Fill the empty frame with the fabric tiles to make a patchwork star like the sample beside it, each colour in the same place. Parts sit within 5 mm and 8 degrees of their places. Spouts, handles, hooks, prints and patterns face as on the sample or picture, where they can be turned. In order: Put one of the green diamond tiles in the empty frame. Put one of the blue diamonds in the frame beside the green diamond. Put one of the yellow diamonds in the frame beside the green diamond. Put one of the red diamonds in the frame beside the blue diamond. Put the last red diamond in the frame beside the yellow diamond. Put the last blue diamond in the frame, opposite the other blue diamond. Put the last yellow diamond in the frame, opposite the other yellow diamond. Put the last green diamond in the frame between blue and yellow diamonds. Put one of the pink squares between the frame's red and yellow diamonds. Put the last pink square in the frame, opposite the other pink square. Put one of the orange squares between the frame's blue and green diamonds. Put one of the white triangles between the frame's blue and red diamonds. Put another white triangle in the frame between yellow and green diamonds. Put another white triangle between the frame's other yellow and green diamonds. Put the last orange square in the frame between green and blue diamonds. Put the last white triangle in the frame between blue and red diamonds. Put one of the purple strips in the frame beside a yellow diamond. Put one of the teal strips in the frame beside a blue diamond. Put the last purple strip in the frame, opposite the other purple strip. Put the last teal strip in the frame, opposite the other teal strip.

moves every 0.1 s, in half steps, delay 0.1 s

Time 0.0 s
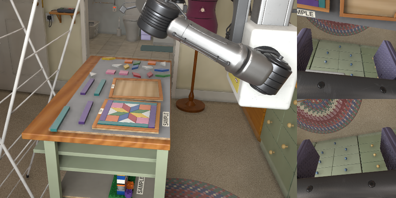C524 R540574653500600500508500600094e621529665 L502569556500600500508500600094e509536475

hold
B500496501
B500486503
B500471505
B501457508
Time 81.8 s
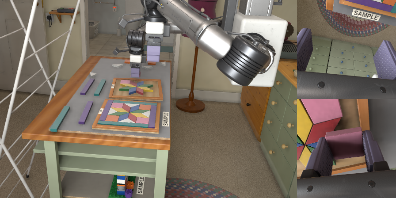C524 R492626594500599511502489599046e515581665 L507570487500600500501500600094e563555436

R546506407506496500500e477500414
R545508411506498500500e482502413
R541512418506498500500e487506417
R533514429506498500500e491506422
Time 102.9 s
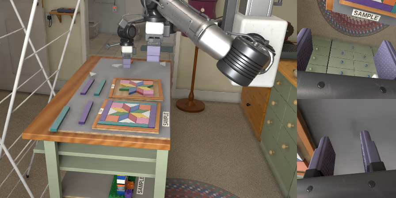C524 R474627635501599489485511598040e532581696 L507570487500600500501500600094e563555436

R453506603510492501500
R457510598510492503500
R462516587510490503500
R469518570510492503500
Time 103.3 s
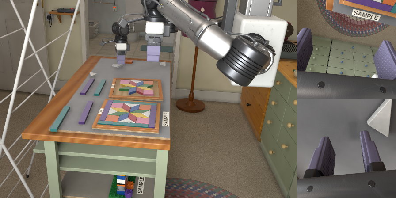C524 R465629655501600496478504598040e535581699 L507570487500600500501500600094e563555436

R478518548508494502500
R488512528506496502500
R495506511
R499502502
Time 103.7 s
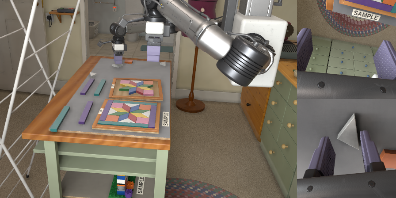C524 R462632662500600500475500597040e535582699 L507570487500600500501500600094e563555436

hold
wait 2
R500514500
R500526500
R500530500e499506498
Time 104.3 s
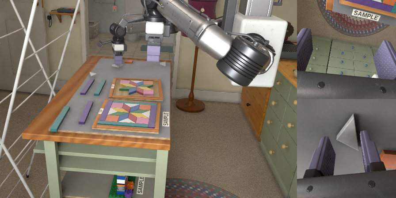C524 R462634662500600500475500597040e535583699 L507570487500600500501500600094e563555436

R500520500
R498510499
hold
R500500500
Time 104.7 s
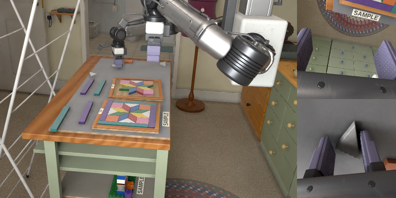C524 R462637662500600500475500597040e535583699 L507570487500600500501500600094e563555436

hold
R499500502500498500490
R500500500
R500500500
hold
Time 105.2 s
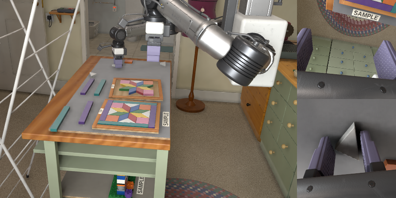C524 R462637662500600500474500597037e535583699 L507570487500600500501500600094e563555436

hold
hold
R500496500
R500482500
R501464498
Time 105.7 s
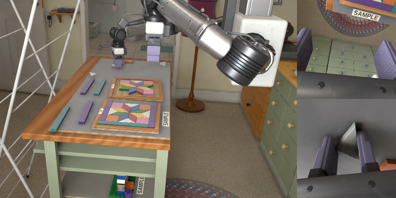C524 R462636662500600500474500597031e535583699 L507570486500600500501500600094e563555436

R501458488498494499500
R503462474498484499500
R506472452496474499500
R508480436494468498500
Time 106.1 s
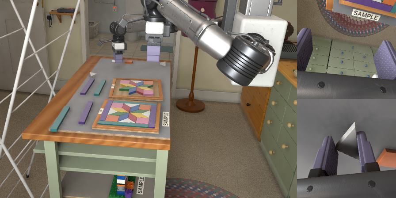C524 R463628657500600499465501594031e534580698 L507570487500600500501500600094e563555436

R510488422493464496500
R512492416493462496500e475496470
R513494412493462496500e473498465
R513494412495464496500e473500463
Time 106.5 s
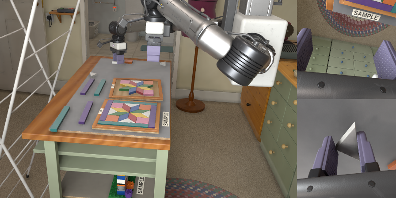C524 R465626640504600494442507581031e529580692 L507569487500600500501500600094e563555436

R513496412495464494500e473504459
R513498414493462494500e470504454
R513498414493462494500e469502449
R513500412495464494500e471502448
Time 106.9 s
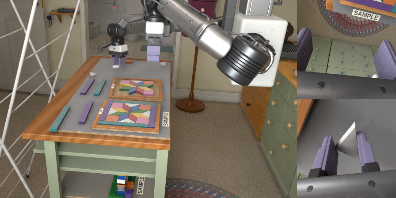C524 R468626622510599492423512562031e523580682 L507569487500600500501500600094e563555436

R513500412495464494500e469502441
R513502414495464494500
R515504415495464494500
R515506415497464495500
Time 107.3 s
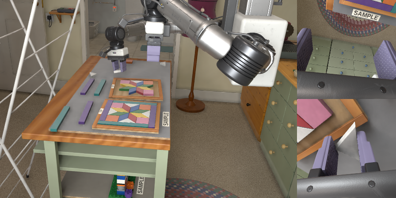C524 R471626604515599493410517540031e517581670 L507569487500600500501500600094e563555436

R515506415498462493500
R512508416498462493500
R510512422498464493500
R511514434500466494500
